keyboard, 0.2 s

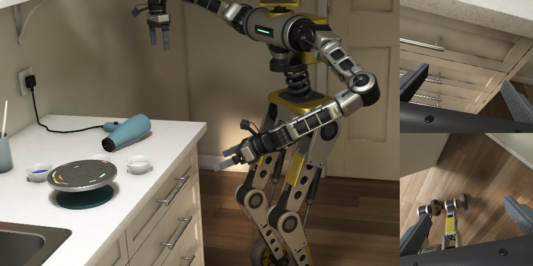R -183 503 2371, 0 100 0, -46 0 89, 110. L 27 771 1823, -86 44 26, 29 1 96, 110. Camera 1617, -2 35 94, 100 6 0

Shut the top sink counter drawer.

L> d1
